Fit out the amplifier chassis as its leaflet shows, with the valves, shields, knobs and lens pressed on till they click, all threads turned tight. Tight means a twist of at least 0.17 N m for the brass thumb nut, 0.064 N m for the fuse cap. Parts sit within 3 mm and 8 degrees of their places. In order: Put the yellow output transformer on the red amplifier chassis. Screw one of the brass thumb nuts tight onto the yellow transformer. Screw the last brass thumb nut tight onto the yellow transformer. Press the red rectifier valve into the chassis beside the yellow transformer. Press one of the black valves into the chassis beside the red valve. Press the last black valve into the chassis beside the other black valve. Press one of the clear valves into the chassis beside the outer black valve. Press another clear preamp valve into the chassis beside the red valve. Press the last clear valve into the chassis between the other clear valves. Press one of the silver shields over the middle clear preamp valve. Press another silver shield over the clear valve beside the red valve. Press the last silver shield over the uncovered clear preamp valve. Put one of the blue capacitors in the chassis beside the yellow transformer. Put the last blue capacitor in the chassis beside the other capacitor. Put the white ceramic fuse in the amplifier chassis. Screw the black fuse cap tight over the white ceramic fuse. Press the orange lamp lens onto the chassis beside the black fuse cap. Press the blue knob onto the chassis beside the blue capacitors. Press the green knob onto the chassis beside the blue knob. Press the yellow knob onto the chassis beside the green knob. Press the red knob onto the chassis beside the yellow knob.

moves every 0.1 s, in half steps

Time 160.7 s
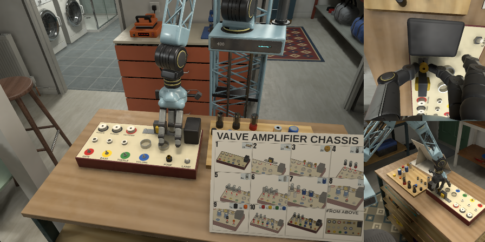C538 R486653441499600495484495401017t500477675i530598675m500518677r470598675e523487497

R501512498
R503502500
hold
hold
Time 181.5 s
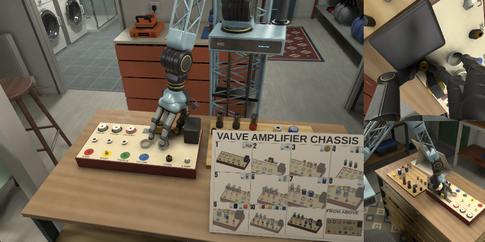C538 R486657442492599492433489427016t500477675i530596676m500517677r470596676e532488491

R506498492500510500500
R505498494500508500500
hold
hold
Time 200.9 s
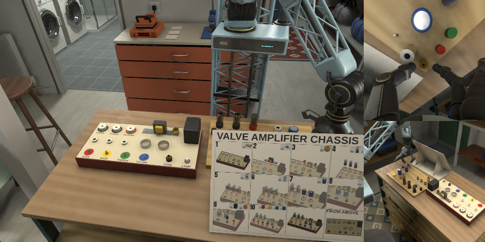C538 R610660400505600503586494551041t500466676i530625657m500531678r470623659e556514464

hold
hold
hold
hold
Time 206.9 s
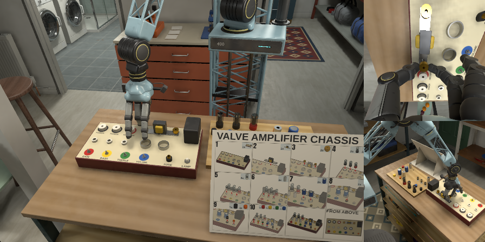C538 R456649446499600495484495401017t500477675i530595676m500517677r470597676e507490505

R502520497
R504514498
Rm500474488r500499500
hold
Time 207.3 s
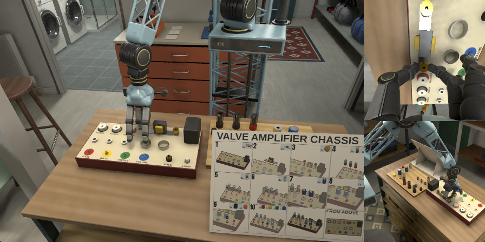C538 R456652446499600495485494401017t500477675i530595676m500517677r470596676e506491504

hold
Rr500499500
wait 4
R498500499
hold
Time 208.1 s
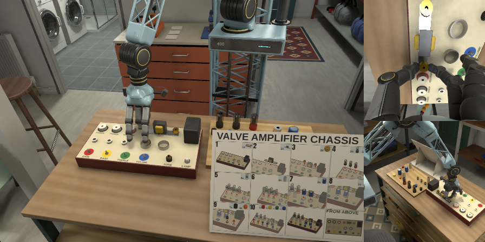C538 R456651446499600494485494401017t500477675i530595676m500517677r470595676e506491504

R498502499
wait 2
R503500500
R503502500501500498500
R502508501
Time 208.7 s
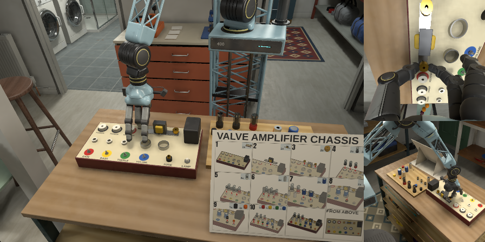C538 R455651446499600495485495401017t500477675i530595676m500517677r470595676e505492504

R502512501
R503512500
R503510500
R503510500
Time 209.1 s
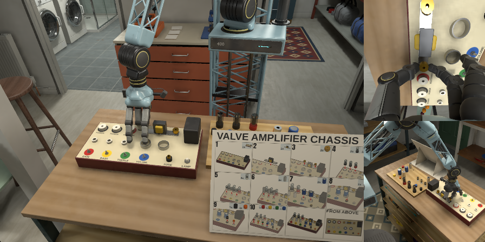C538 R455653446500600495485495401017t500477675i530595676m500517677r470595676e505493504

R501510498
R501512498
R503512500
R503510500
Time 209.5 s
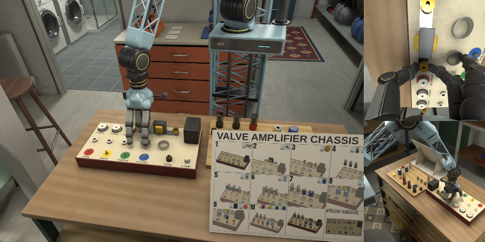C538 R455656446500600495485495401017t500477675i530595676m500518677r470595676e504494503

R503506500
R503506500
hold
R501502498
hold
R503502500
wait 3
Rt500511496m500484494
R504504498t500502499m500497499
Rt500499500m500501500
R507506498499500502500
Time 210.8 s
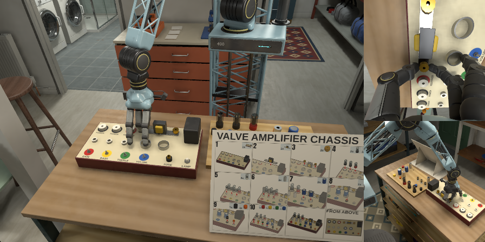C538 R455656446500600495485495401020t500476675i530595676m500519678r470595676e504494503

R517506498t500499500
R527504501t500499500m500500499
R527502511t500497500m500501500
R518502522t500499500
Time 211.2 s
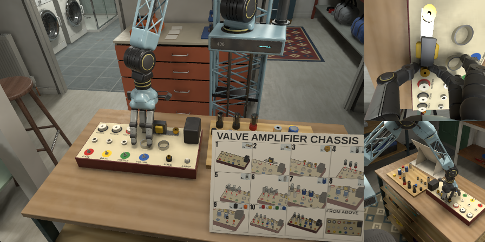C538 R459656447499600494485494401022t500475675i530595676m500520677r470595676e506493503

R499502517i500502499r500502499
R482502506t500501500m500499499
R472502503m500496498
R465502508m500494498
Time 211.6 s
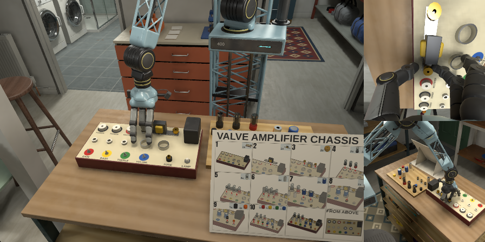C538 R458656449499600494485494401031t500475675i530596676m500528679r470596675e504493504

R469502516m500491498
R474502513m500488497
R482502478m500486496
R489504443m500487496
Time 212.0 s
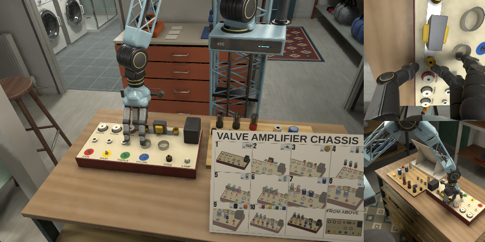C538 R451656449499600494485494401024t500475675i530596676m500522677r470596675e501494505

R504504450i500504498m500496499r500504498
R521502481t500499500i500515492m500505501r500514492
R535500495t500501500i500515492m500507502r500514492
R544502489i500511493r500511494
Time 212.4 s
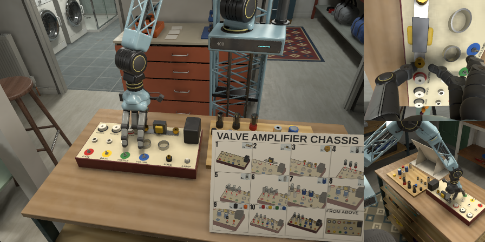C538 R453656444499600495485494401028t500470676i530609669m500521677r470607669e503496502

R544504477t500505499i500504497r500506497
R536502477t500509498
R520502516t500512497
R508502557t500511497
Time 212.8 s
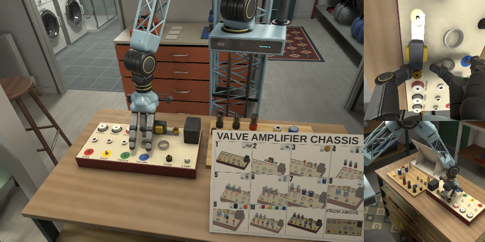C538 R460656443499600495485495401028t500472676i530613666m500523677r470613666e507494500

R492500552t500506499i500502498r500502499
R481502518t500499501i500507495r500506495
R473504502t500497501i500507495m500498500r500506495
R468502508m500496500r500503498
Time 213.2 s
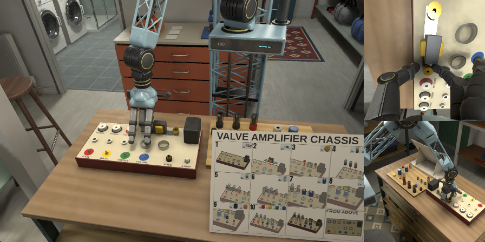C538 R457656449499600494485494401029t500476675i530619662m500528679r470616665e504493504

R469502516t500498500m500494499r500501499
R476502511i500501499m500491498r500503498
R483504476t500499500m500490497r500503497
R491502441m500491497
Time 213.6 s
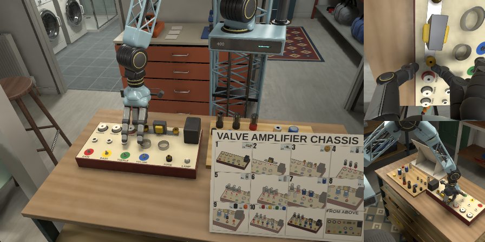C538 R451656450499600494485494401027t500474675i530620661m500524678r470618663e501494505

R506502448i500501499m500497499r500503497
R521502481i500503498m500502501r500504497
R537502496m500503501
R544504489
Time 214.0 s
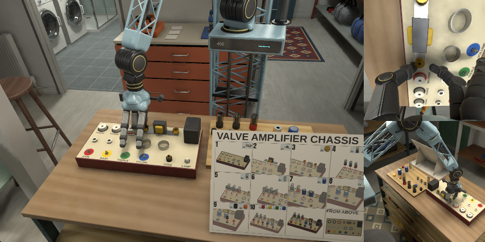C538 R453656444499600495485494401030t500469676i530623659m500523678r470623658e503496502

R543504478t500505499
R533502478t500508498
R520502516t500511498
R509500556t500511498
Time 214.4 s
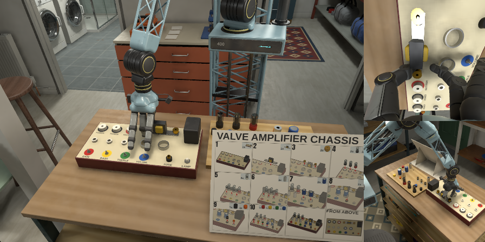C538 R460656443499600495485495401029t500471676i530623659m500524678r470623658e506494500

R494500552t500506499
R482502519t500499500i500501499r500501499
R473504502
R467502507
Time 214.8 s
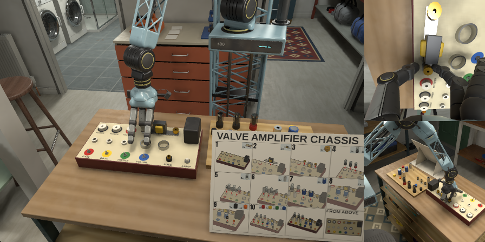C538 R457656449499600494485494401030t500475675i530623658m500529679r470623659e504493504

R469502516m500495499r500502498
R476504511m500492498
R483504476m500490498
R491502441m500491498
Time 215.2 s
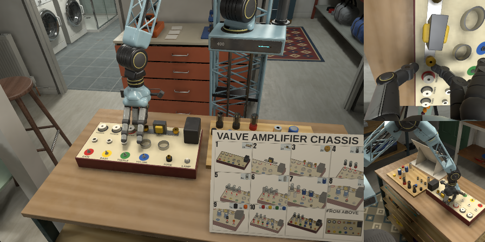C538 R451656450499600494485494401027t500474676i530624658m500525678r470622659e501494505

R506502448m500498500r500503497
R522502482t500499500m500502500
R537502496m500503501
R543504488t500503500r500504496
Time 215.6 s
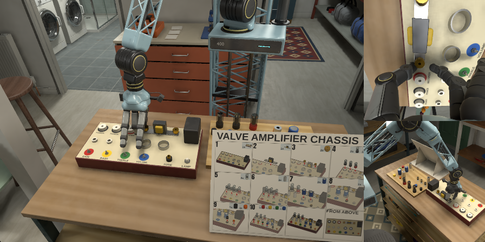C538 R453656444499600495485494401031t500469676i530624658m500523678r470622660e503496502

R542504477
R535502479t500509499
R522502517t500511498r500502498
R509502556t500511497
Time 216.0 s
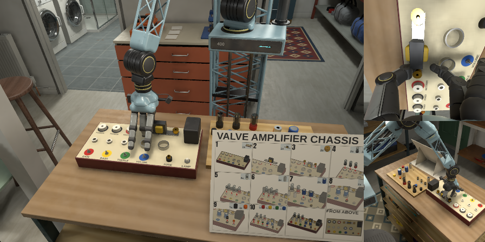C538 R460656443499600495485495401030t500471677i530624658m500524678r470622660e506494501

R493500551t500505498
R482500519t500499500i500501499
R473504502r500505496
R468504508m500496499
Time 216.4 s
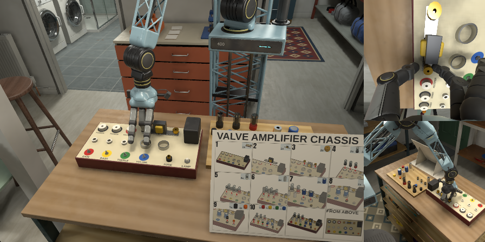C538 R457656449499600494485494401031t500475675i530625657m500529679r470621660e504493504

R469502516m500494498r500503497
R476502511t500499500m500491497
R483502476m500490497
R491502441m500491498
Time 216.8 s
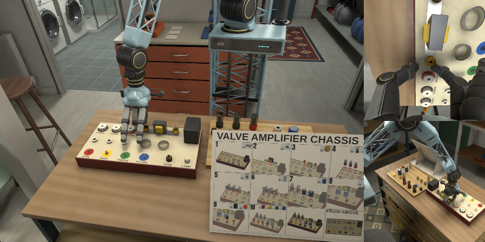C538 R451656450499600494485494401027t500474676i530625657m500524677r470624657e501494505

R506502448m500498500
R522502482m500502501
R537502496m500503501
R543504488
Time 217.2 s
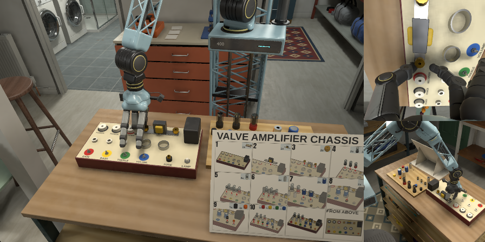C538 R453656444499600495485494401031t500469677i530625657m500523678r470624657e503496502

R542504477t500505499
R535502479t500508498
R522502517t500511498
R511502557t500511498
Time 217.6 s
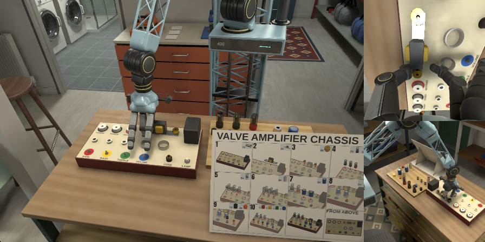C538 R460656443499600495485495401029t500471676i530625657m500524678r470624657e506494501

R504500552t500505499
Rt500499500
R503504500
hold
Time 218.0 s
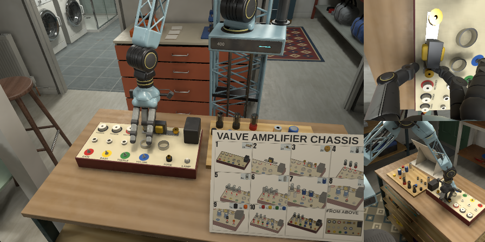C538 R461656449499600494485494401028t500475675i530625657m500526678r470624657e506492504

Rm500497499
hold
R496502499m500496499
R484500498m500495499
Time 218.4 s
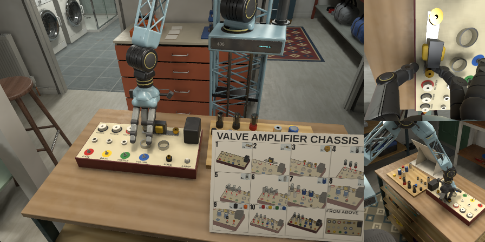C538 R460656450499600494485494401030t500474676i530625657m500527678r470624657e505492504

R476502498
R466502504
R469502513m500493498
R472502519m500491498
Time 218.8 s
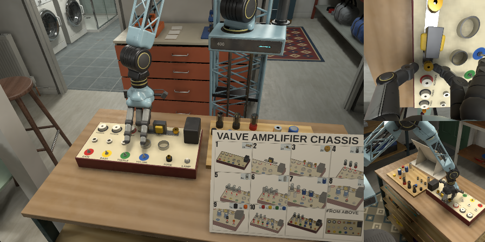C538 R454656450499600494485494401033t500474676i530625657m500530679r470624657e502493505

R480504497m500489497
R484504456m500489497
R498502442
R515502468m500502501
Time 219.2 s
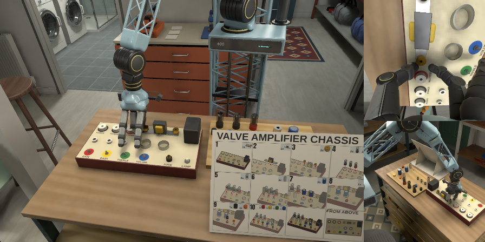C538 R451656444499600494485494401023t500473676i530625657m500519676r470624657e501496503

R529502495m500505501
R541502494
R542502482m500503501
R540502473t500506499
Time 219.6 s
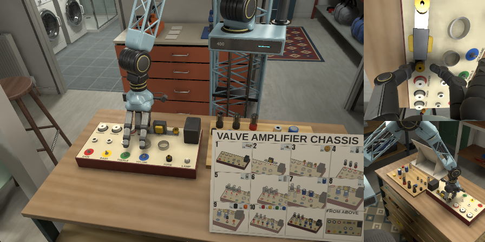C538 R456656443499600495485495401034t500466677i530625657m500524678r470624657e504495501

R528502494t500510498
R516502541t500512498
R502502558t500510498
R488500534t500502500
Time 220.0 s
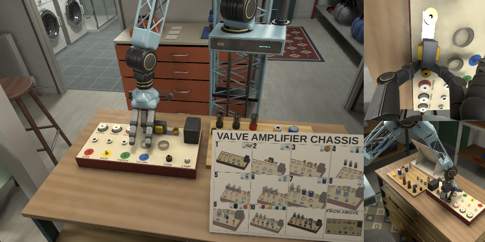C538 R460656449499600494485494401026t500476676i530625657m500525678r470624657e506492504

R478504505t500498500
R469504503
R469502513t500497500m500496499
R472502519m500493498
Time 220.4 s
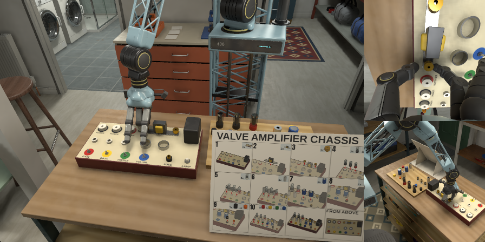C538 R454656450499600494485494401033t500474676i530625657m500531680r470624657e502493505

R480502497m500491497
R485502455m500490497
R496504441
R515504466m500501501
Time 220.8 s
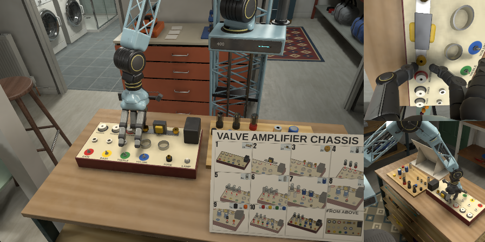C538 R451656444499600494485494401025t500473676i530625657m500522677r470624657e501496503

R528502494
R541500494m500503501
R544502484t500504499
R538502474t500507499
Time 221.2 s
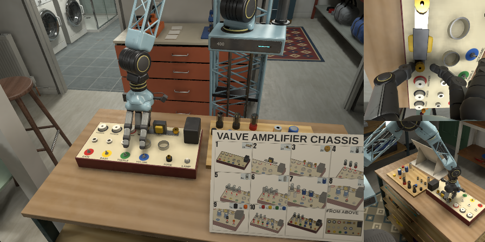C538 R456656443499600495485495401035t500466677i530625657m500524678r470624657e504495501

R528502494t500510498
R514502540t500512498
R502502558t500510498
R488500534t500502500
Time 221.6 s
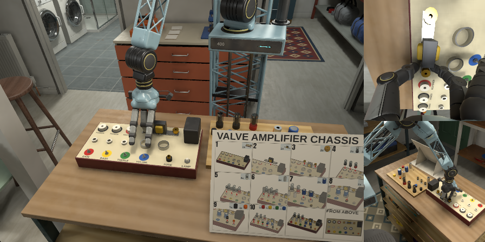C538 R460656449499600494485494401026t500476675i530625657m500525678r470624657e505492504

R479502507t500498500
R469504503m500496499
R467502512t500497500
R469502519m500492498
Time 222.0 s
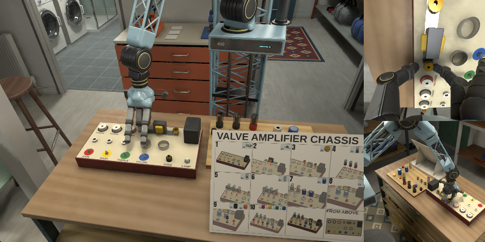C538 R455656450499600494485494401033t500474675i530625657m500531679r470624657e502493505

R477504497m500491498
R484504456m500490498
R499502440m500496499
R515502466m500501500
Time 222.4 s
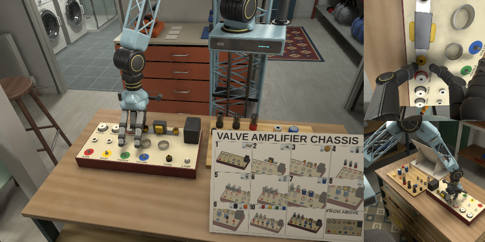C538 R451656444499600494485494401026t500472676i530625657m500522677r470624657e501496503

R528500494t500501500
R541502494m500502501
R544504484t500504500
R541502474t500507499
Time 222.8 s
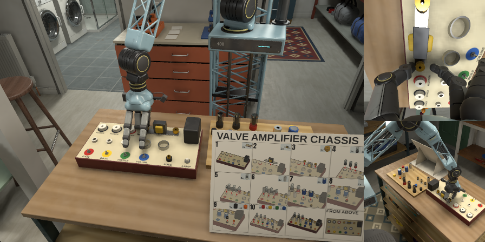C538 R456656444499600495485495401034t500467677i530625657m500524678r470624657e504495501

R531502494t500510498
R518502538t500512498
R501502557t500511498
R485500534t500502499
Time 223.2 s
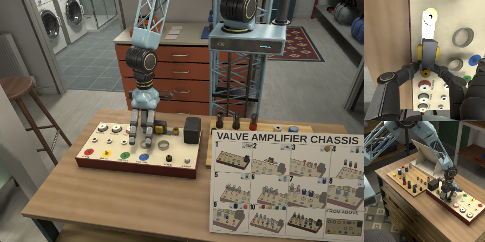C538 R460656448499600494485494401026t500476676i530625657m500525678r470624657e505492504

R479502507t500498500
R471504505
R469502513t500497500m500495498
R469502519
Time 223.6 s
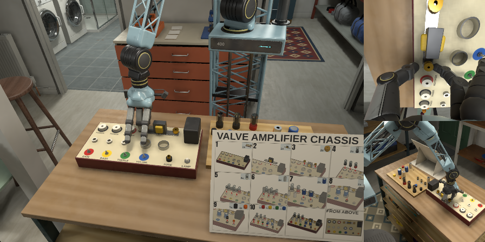C538 R454656450499600494485494401033t500474676i530625657m500531680r470624657e502493506

R482504506t500499500m500490497
R497504478m500490497
R513502464500494500500m500493498
R524502476497480500500
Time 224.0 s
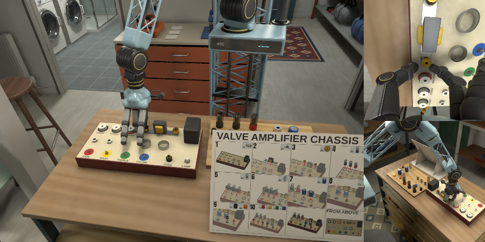C538 R453656447500600494486494401024t500473676i530625657m500521676r470624657e501495505

R522500495493470502500m500502501
R513500500492468501500m500504501
R506502499493474499500m500503501
Rm500502501
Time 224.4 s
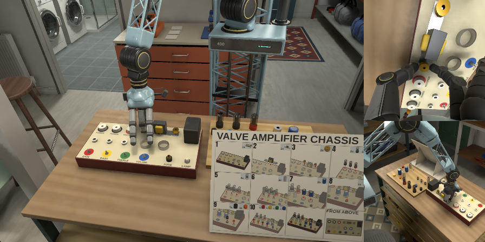C538 R456656447501599489507489401027t500473676i530625657m500523677r470624657e498494509

hold
hold
hold
Rt500503500m500496500
